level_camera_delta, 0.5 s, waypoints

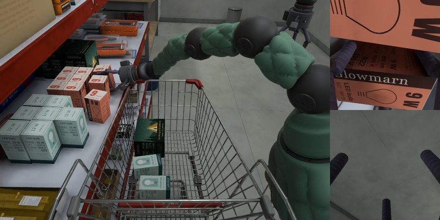R 513 383 937, 0 100 0, -100 0 6, 102. L -270 561 966, -97 24 5, -23 -84 -49, 87. Camera 1474, 1 60 80, 100 -2 0

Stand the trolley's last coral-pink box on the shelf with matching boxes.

R500500500500500500500 L500503500500500499515
